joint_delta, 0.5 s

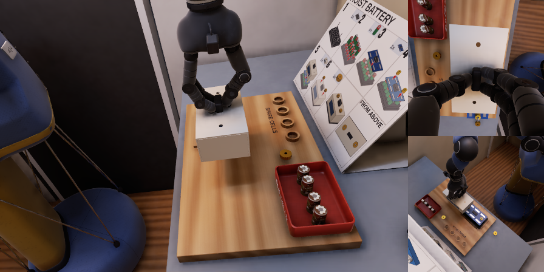R joints 1 128 -6 120 -67 30 -27, 514 -613 206, -1 -1 -100, -87 49 0, 10, tips 0 -16 176, 15 16 178, -15 16 178. Torso joints 539. Base. Camera 287 -1038 515, 30 71 -64, 86 -50 -15

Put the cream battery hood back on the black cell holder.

R391520653537524506638490t500523489i500481492m500483493 T501 B500500500
